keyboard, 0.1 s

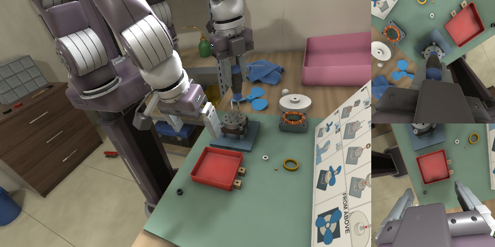R -44 283 371, 14 97 21, 84 -1 -54, 94. L 80 251 519, 1 100 0, -98 1 -21, 29. Base. Camera 497, -14 57 81, 97 24 0

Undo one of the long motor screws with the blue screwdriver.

L> a2 s1 q12 x29
